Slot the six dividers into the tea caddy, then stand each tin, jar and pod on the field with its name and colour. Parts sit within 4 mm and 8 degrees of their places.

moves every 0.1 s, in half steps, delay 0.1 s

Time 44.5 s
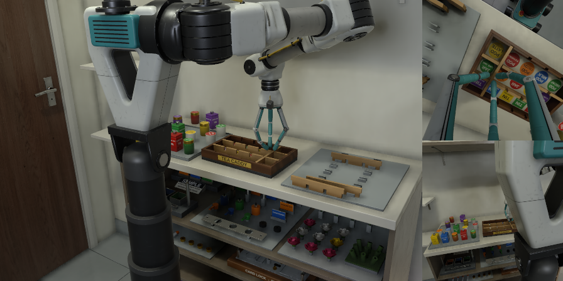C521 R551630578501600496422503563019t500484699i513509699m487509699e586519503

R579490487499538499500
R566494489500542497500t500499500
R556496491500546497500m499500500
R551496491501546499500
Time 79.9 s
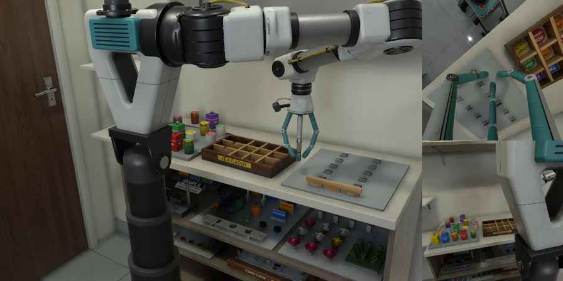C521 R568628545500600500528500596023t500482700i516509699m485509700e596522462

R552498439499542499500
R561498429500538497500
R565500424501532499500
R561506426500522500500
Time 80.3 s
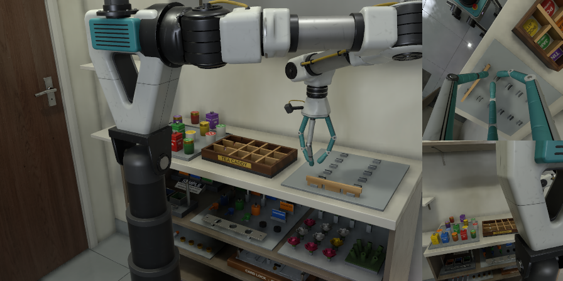C521 R578628534500600500552500586023t500482700i516509699m485509700e594524447

R549514439e489500437
R533518460499504499500e492498464
R517518478e495504479
R505514491e498506490
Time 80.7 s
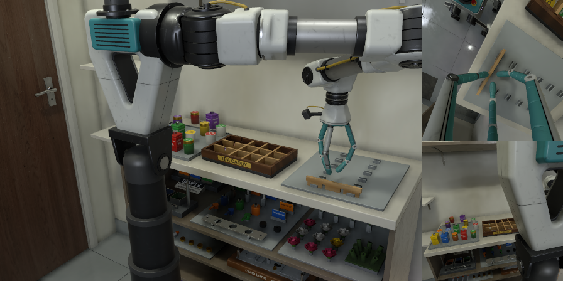C521 R587631524500600500558500582023t500482700i516509699m485509700e593524438

R500508494
R499502499
hold
hold
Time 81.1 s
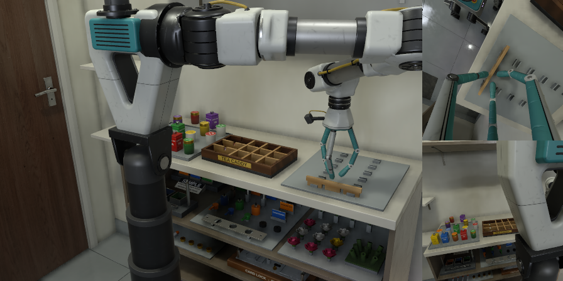C521 R588633523500600500558500582023t500482700i516509699m485509700e593525438

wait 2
R496506502
R495514503
R496524502
R496528502
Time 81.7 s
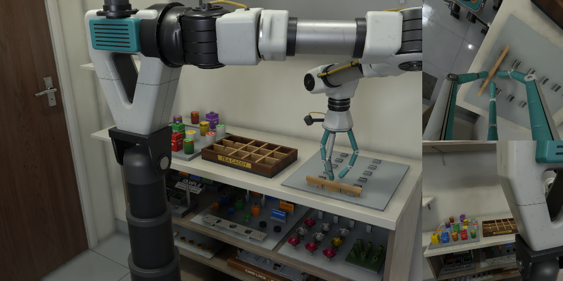C521 R587635523500600500558500582023t500482700i516509699m485509700e593525440

R497524500
R497518500t500503500i498499500m502498500
R496512499t500505500i496498500m504497500
Rt500505500m504497500
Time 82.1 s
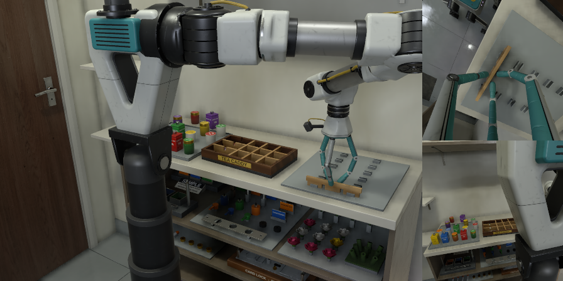C521 R587639523500600500558500582018t500485700i514508699m486508700e593526441

R497500500t500505500i496498500m504498500
Ri496498500m503498500
Rt500507497i491495497m510494496
Rt500521490i475485487m527484486
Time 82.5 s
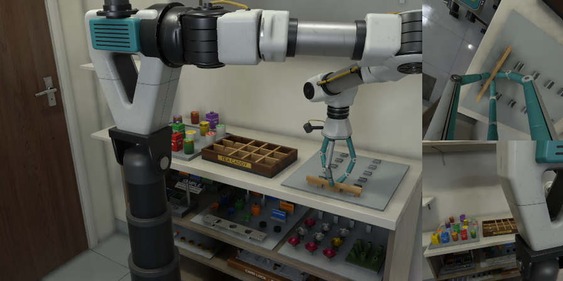C521 R587640523500600500558500582009t500488700i509506699m491506699e593527441

Rt500532485i465478479m537477478
R497496500t500528487i474481484m526480484
R497484500t500530486i472479483m528477482
R497468500i472478483
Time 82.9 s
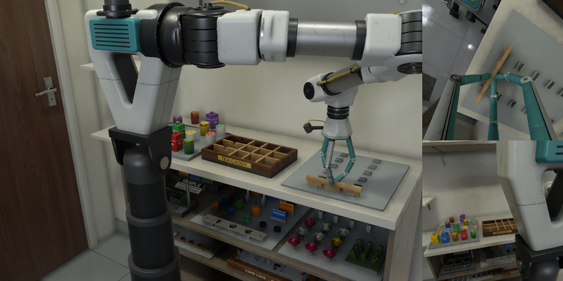C521 R587639523500600500558500582002t500491698i504505697m496505697e593527441

R496448502t500531486i471477482m529476481
R488438508
R469442529500498500500t500530486m528475481
R445454553500494500500i472476482e510482543
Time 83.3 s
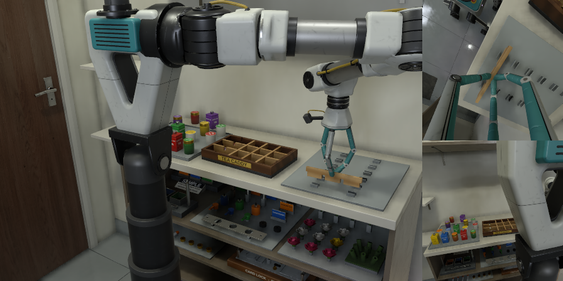C521 R586630525500600500558500582002t500490698i504505697m496505697e593524440

R426470576500484500500e515484583
R417482587500474500500i473476482m527474481e514486598
R417490584500466500500
R425492575500460500500
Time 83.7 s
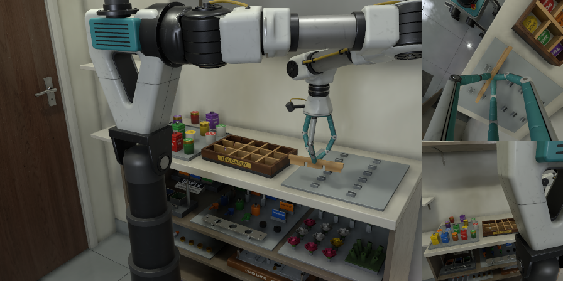C521 R573626539500600500546500589002t500490698i504505697m496505697e595522457

R434494565500456500500
R440494559501454501500
R441494557501454501500t500531485i474475482m527473481e494494570
R442494558501456501500
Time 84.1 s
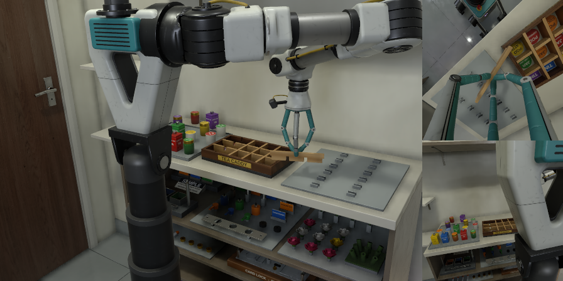C521 R562626551500600500520500598002t500490698i504504697m496504697e595521471

R442494558500456500500
R441496557500454500500t500533484i473475481m527472480
R442496558500454500500t500535483i472474480m528471479
R442494558500454500500i471474480e480494571
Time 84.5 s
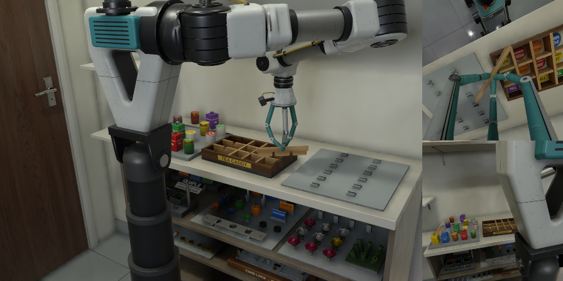C521 R552625561500600500491500600001t500489698i504504697m496504697e592521486

R442494558500456500500t500536482i471473479m529470478e477494571
R441494557501454501500e475494567
R441494557501456501500t500535483i464478476m537477475
R442492558501454499500
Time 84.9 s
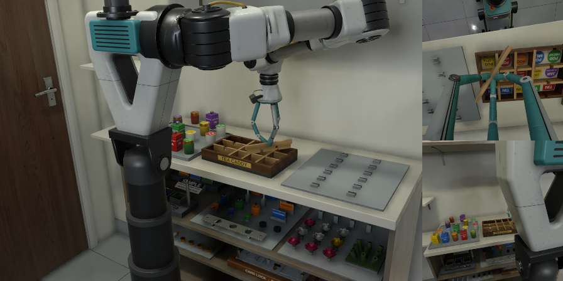C521 R542624572499600500464500593001t500490698i504504697m497504697e588520499

R444494557501456499500t500535483i463477475m538476474
R442494558500454500500
R441494560500456500500t500535483
R434494565500456500500e456500570
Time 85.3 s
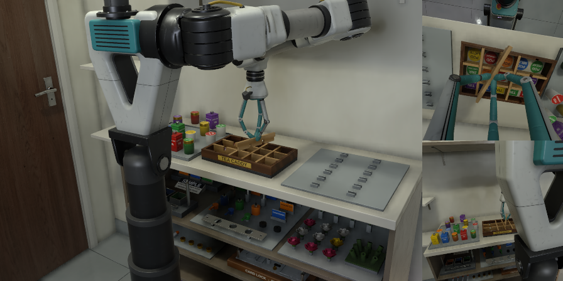C521 R532624583500600500440500580002t500491697i504505697m497505697e581520512

R426496574501458499500e442502580
R418496583503464500500e435506584
R421502580501474501500e435514579
R430504572501484501500
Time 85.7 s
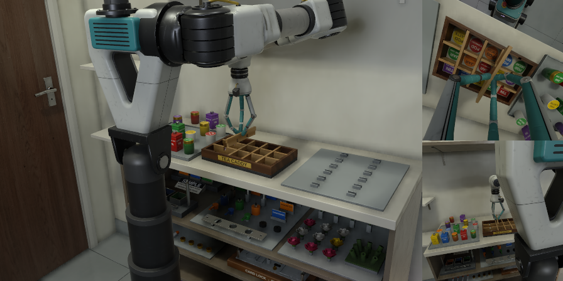C521 R518624599500600500422500563002t500491697i504505697m497505697e570521526

R449516551
R466520532
R482520514
R492518503
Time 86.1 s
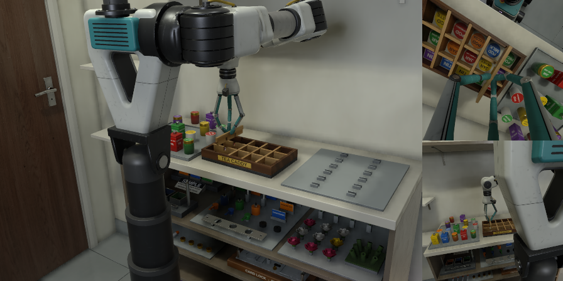C521 R512627604500600500421500561002t500491697i504505697m497505697e563524533

R497512500
R497508500
R497504500
hold
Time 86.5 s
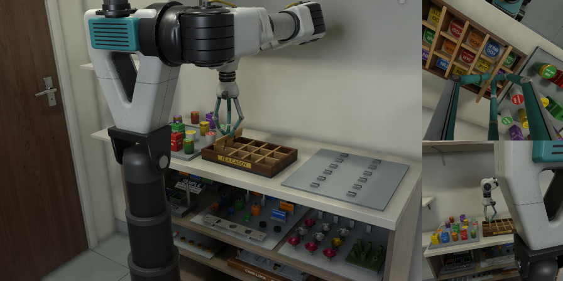C521 R512629605499600500421499562002t500491697i504505697m497505697e563526533

hold
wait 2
R497500497
R500504497500502500500
R501508496501502501500
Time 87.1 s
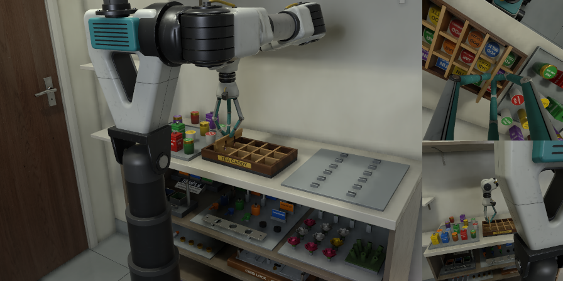C521 R512630604499600500421499562002t500491697i504505697m497505697e563526533

R501510496
R500512497
R499512499
R497512500
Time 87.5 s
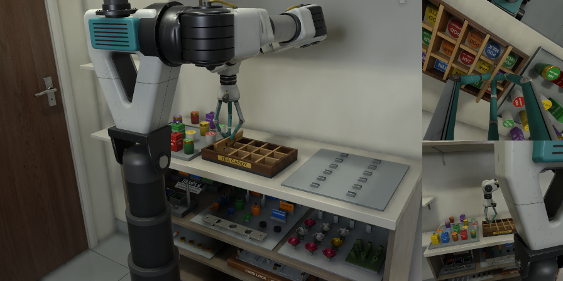C521 R513632604499600501422498562002t500491697i504505697m497505697e563528533

R496512499
R496512499
R496512499
R497514500
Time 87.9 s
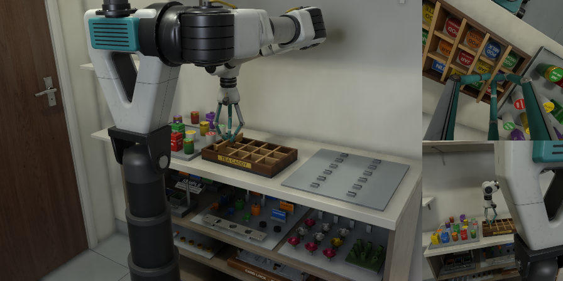C521 R513634604499600501422498562002t500491697i504505697m497505697e563529533

R497514500
R497512500
R499512499
R499512499e496504504
